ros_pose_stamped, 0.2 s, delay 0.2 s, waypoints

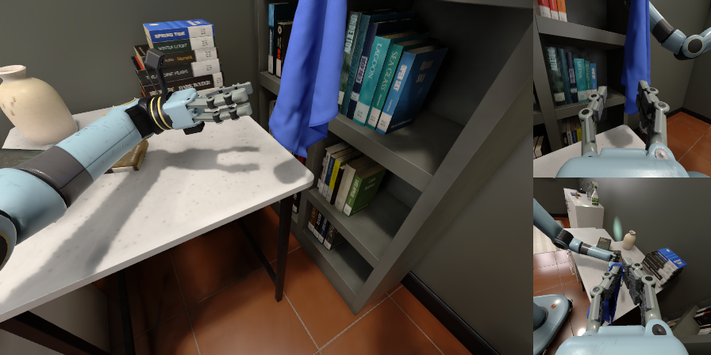R 551 39 1169, -15 95 -29, 93 23 28, 3. L 545 164 928, 23 -95 23, -97 -23 0, 50. Head 15 42. Camera 156 22 1100, 72 19 -67, 26 -97 0
right_pose: {position: {x: 0.5508, y: 0.0388, z: 1.1690}, orientation: {x: -0.425, y: -0.680, z: -0.452, w: 0.391}}
right_gripper: {position: 0.0025}
left_pose: {position: {x: 0.5451, y: 0.1644, z: 0.9284}, orientation: {x: 0.488, y: -0.383, z: 0.615, w: 0.487}}
left_gripper: {position: 0.0501}
head: {pan: 0.262, tilt: 0.732}

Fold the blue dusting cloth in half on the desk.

right_pose: {position: {x: 0.5578, y: 0.0426, z: 1.1671}, orientation: {x: -0.334, y: -0.744, z: -0.489, w: 0.310}}
right_gripper: {position: 0.0000}
left_pose: {position: {x: 0.5493, y: 0.1870, z: 0.9245}, orientation: {x: 0.506, y: -0.365, z: 0.632, w: 0.460}}
